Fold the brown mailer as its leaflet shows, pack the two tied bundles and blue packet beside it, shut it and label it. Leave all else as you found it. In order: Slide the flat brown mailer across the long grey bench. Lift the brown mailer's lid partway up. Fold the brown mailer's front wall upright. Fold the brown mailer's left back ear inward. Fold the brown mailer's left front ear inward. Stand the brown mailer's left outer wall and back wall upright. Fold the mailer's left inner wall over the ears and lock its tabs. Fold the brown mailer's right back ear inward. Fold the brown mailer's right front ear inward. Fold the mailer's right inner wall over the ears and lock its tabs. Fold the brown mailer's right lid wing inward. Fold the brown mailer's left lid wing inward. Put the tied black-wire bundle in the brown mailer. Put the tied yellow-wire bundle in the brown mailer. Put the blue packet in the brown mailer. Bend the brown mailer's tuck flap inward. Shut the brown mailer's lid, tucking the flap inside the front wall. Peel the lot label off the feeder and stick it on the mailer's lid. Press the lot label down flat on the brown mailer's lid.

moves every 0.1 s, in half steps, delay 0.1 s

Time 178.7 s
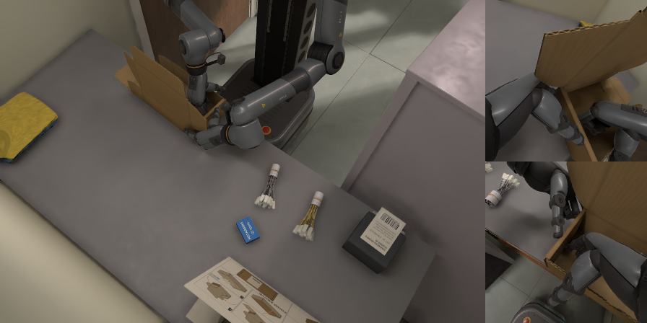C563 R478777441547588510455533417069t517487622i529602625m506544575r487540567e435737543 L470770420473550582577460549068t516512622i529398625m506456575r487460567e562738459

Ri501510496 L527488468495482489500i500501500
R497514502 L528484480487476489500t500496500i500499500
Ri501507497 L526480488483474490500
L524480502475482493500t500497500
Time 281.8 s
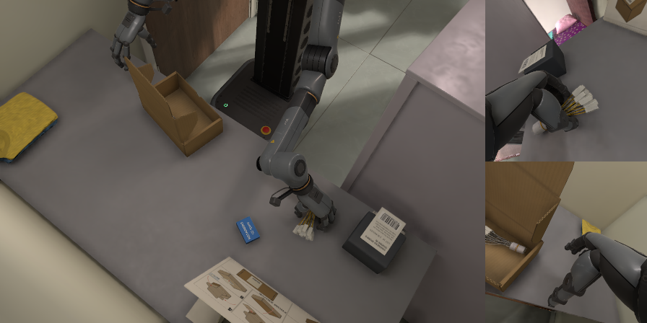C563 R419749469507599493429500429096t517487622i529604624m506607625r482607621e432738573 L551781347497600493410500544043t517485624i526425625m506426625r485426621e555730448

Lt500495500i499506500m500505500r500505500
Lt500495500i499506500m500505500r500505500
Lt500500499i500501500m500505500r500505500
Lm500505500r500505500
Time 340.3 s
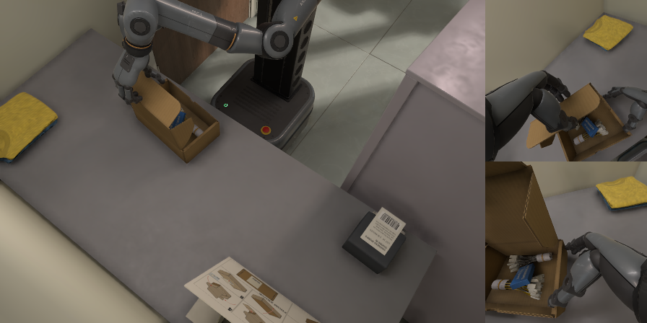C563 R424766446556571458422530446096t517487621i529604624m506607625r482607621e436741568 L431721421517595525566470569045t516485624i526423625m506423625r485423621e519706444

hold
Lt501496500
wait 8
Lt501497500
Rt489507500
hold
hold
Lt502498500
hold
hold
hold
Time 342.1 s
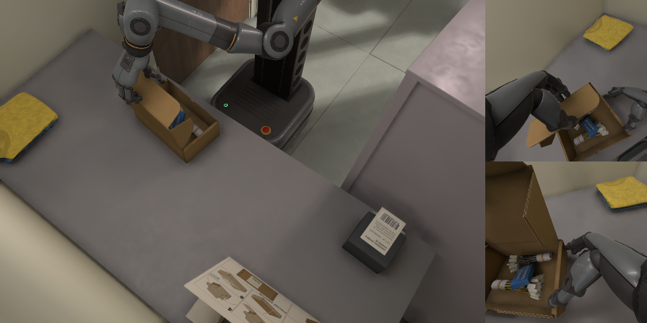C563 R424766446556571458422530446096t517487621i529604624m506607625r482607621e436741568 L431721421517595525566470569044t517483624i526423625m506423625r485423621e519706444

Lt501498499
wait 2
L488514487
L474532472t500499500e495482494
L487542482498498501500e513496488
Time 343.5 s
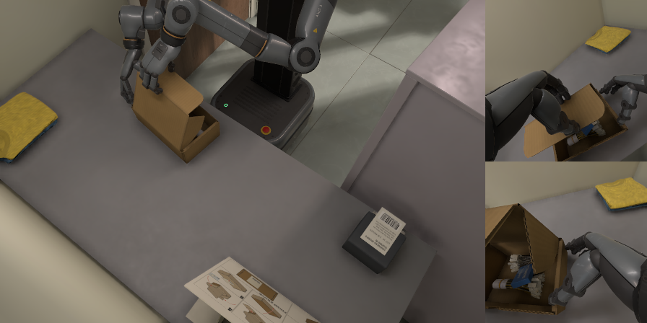C563 R424766447556571458421530446096t517490622i529604624m506607625r482607621e436741568 L443730433500600508569495573047t517496624i525432622m506432621r485427621e539722445

Lr500502499
R497512502t495504500i500502499 Lt501486498r500498500
R501508504t496506501 Lt500495499r500495500
Rt497505501i500503499 Lt499510502i501489502m500492503r499493501
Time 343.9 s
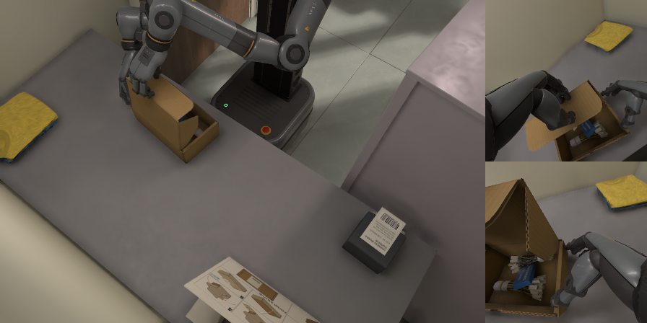C563 R424765446557570458422532447096t512490621i529604624m506607625r482607621e435741567 L438727427506599515568485572025t518472622i525432623m506429622r485428621e532716443

Lt499512502i501488502m500491503
Rt498503501 Li501486502m500490503r500495501
Rt499504501i500501500 Li501488501m500491502r500497500
Li501489501m500492502r500498500
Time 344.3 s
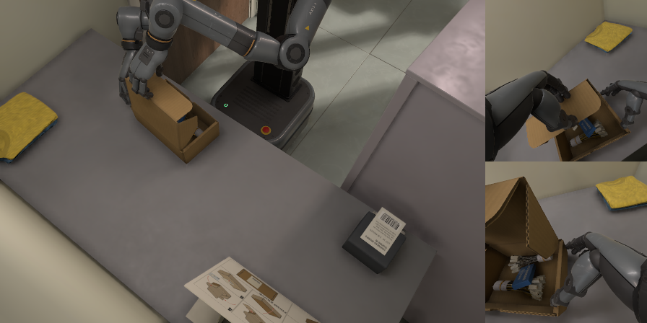C563 R424765446557571458422531446096t513489621i529607623m506607625r482607621e435741567 L437726427506599515568485572041t517483624i526426624m506424624r485421621e531716443

Rt500504500 Lr500501500
Rt500504501 Li501492501r500502500
Rt500504501 Lm500496502
Rt500504501
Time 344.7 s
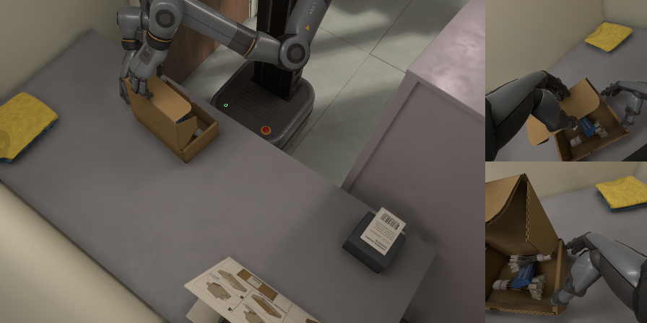C563 R424766446557571458422531446096t515489621i529607623m506607625r482607621e435741568 L437726427506599514568485572046t517484624i526421625m506421625r485422621e532716443

Lm500498502
Rt500504501 Li501495500
hold
Lm500498501
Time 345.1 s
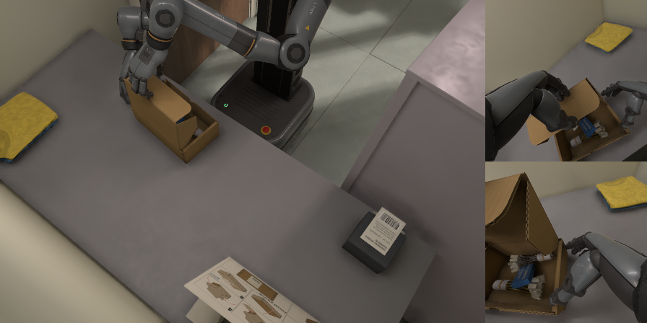C563 R424766446557571458422531446096t516489622i529607623m506607625r482607621e435741568 L437726427506599514568485572046t517484624i526421625m506422625r485422621e532716443

Rt500504501 Li500496500m500498501
Lm500498501
Li500496500
Li500496500m500498501
Li500497500
Lm500498501
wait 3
R499510498501500504500 L496496495m500497501
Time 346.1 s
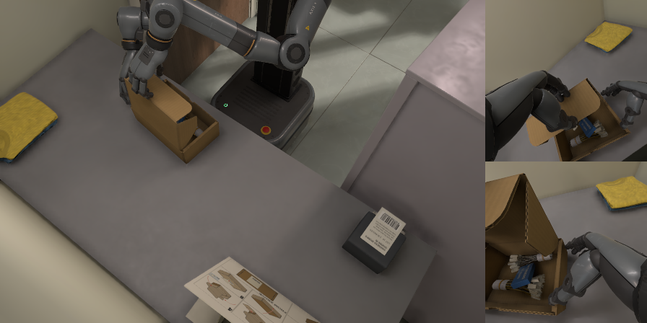C563 R424766446557571458422531446096t517489622i529607623m506607625r482607621e435741568 L437726427506599514568485572044t517484624i526423625m506423625r485422621e532716443

R499514498499498508500 L494480492
R500518500499498508500 L492470489i500499500
R501520502499498508500t498505501 L491468487503500500500i500503500m500500499
Rt496505501 L482482479505500496500m500502499
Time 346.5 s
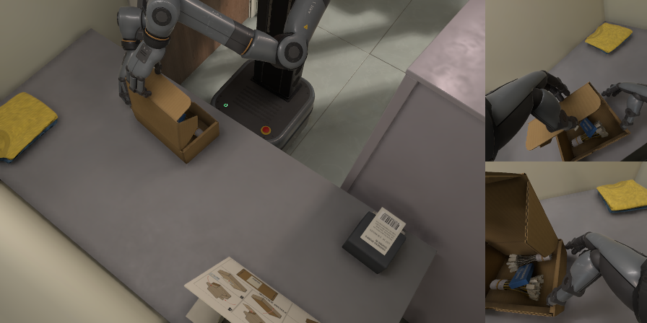C563 R423766446555572458422528444096t520487621i529607623m506607625r482607621e435740568 L436722426507599515568484572048t517484624i527419625m506421626r485422621e529714443

Rt494506501 L472496468507500493500t500499500i500503500
Rt492506501 L466506460509500491500
L465510459511500492500t500497500
R504518499t491506500 L465512459510500493500
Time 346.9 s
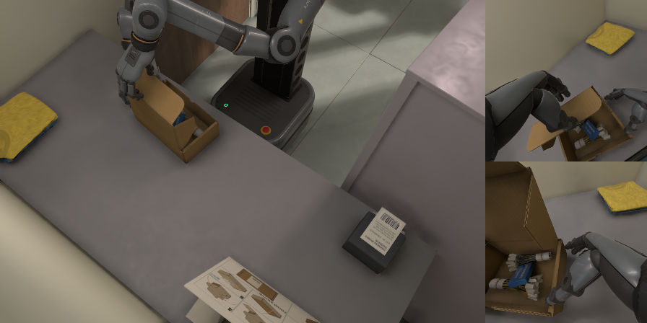C563 R423766446555572459422527444096t522487621i529607623m506607625r482607621e435740568 L432720421512597520567477571047t517486624i526423625m506423625r485422621e523707442

Rt490506500 L467510462508500494500t500496499
Rt489507500 L481508474504500495500t500495499
Rt489507501 L493506487
Rt488507501
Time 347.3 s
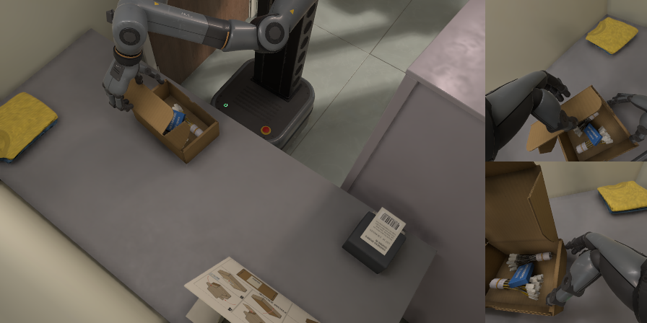C563 R423766446555572459422528444096t521487621i529607623m506607625r482607621e435740568 L426721414517595526565469569046t517485623i526423625m506423625r485422621e515698443

Lt499496500
Rt488508501 Lt499496500
Rt488508501
hold
Rt487507500 Lt498496500
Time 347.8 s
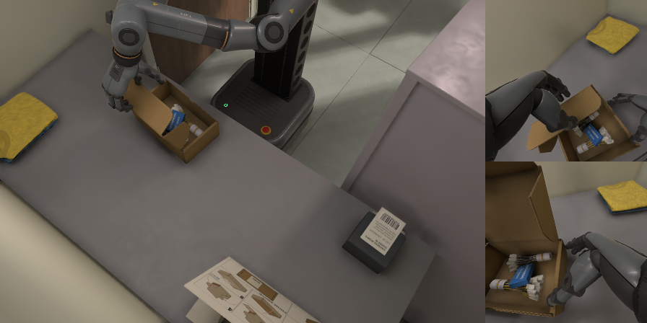C563 R423766446555572458422528444096t519487621i529607623m506607625r482607621e435740568 L426721414517595526565469569044t518484624i526423625m506423625r485422621e515698443

hold
hold
Rt487506499
hold
Rt486506499
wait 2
Lt498497499
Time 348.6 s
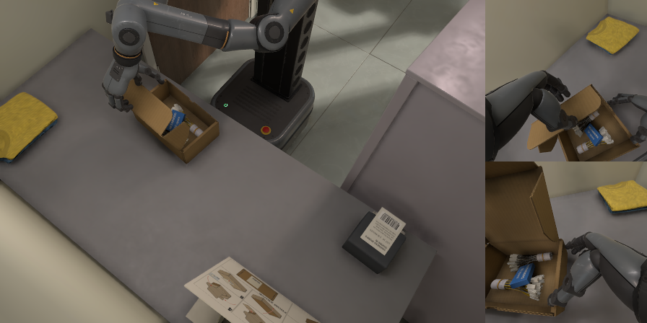C563 R423766446556572459422528444096t518488621i529607623m506607625r482607621e435740568 L426721414517595526565469569044t517483624i526423625m506423625r485422621e515698443

hold
Rt486507500
hold
hold
Lt499497500
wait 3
Lt500498500
hold
L496506495502500499500
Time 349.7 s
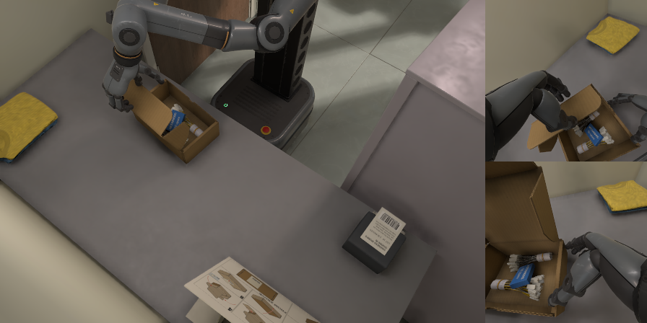C563 R423766446556572459422528444096t517488621i529607623m506607625r482607621e435740568 L426721414517595526565470569044t516483624i526423625m506423625r485422621e515699443

L484516485508500494500e481466501
L476526473515500487500e460434509
L482532478512500489500
L494538492
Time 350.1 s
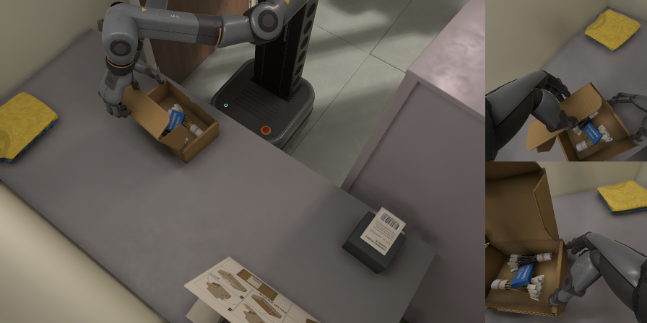C563 R423766446555572458422528444096t517488621i529607623m506607625r482607621e435740568 L423724411523592533563460567045t517485624i526423625m506423625r485422621e511691444

L503540500
L506544505t500494499
Rt487506499 L517544517
L529538530t500492499
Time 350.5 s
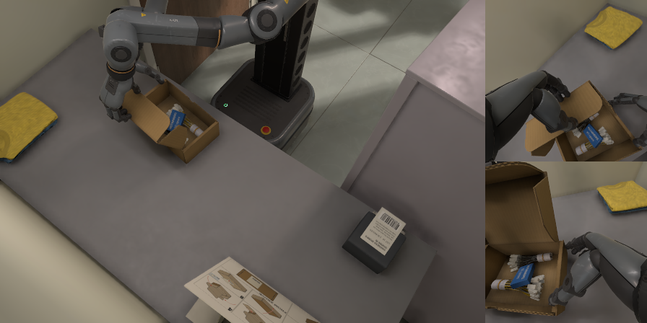C563 R424765446555572458422528444096t517489622i529607623m506607625r482607621e435740568 L423728411521593531564463567047t516486624i526423624m506423623r485422621e510692445

L544536544503500498500m500499502
L553540553503500498500t501492499m500499503
L557548558498500501500t501491499
L557558558494500505500t501490499
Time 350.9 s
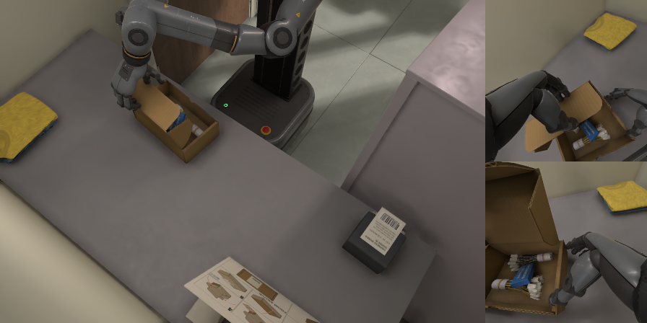C563 R424765446555572458422528444096t517490621i529607623m506607625r482607621e435740568 L432725421514596523566474570047t516488624i526424624m506425623r485423621e524706441

R495506494502500499500t488504499 L494508492t501488499m500496504
L474506472507500493500t502485499i500497502
L480512480508500494500m500495503
R496510501t495504500 Lt501491499m500499501
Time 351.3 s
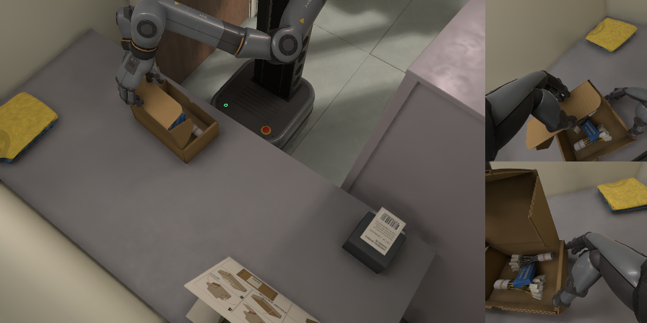C563 R423765445557571459422531445096t511488620i529606623m506607625r482607621e435740567 L431725420512597520567477571044t517483623i526423625m506423625r485423621e525707441

Rt497506501 Li500500499m500499501
Rt498504501i500499500 Lt501493499
Rt499503501
Rt500503501 Lt501494499m500501500
